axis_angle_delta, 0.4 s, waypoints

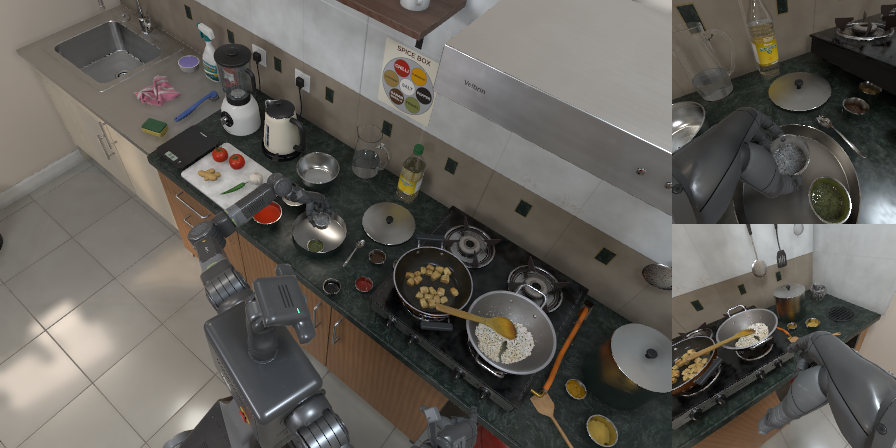R 299 -342 354, 40 58 -71, 82 -57 0, 72, tips 15 -12 123, 15 105 124, 6 44 75, -10 40 66, -22 39 60. L 482 440 97, 3 -50 -87, -100 -5 0, 35, tips 15 -12 124, 15 -79 126, 6 -45 62, -10 -43 56, -22 -41 51. Base. Camera -150 -412 1499, 38 46 -80, 81 -58 5

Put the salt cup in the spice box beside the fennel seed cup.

right position: 0.1 0.0 0.0; rotation: 0.59 0.80 -0.11 0.4; gripper: 7.2; thumb: 0.0 0.0 0.0; index: 0.0 0.0 0.1; middle: 0.0 0.0 0.0; ring: 0.0 0.1 0.1; little: 0.0 0.0 0.0
left position: -1.3 0.1 -1.0; rotation: -0.13 0.06 -0.99 3.5; gripper: 2.0; thumb: 0.1 -1.3 -0.1; index: 0.1 1.2 -0.1; middle: 0.0 0.0 0.0; ring: 0.0 0.0 0.0; little: 0.1 0.1 0.1
base: 0.0 0.0 0.0
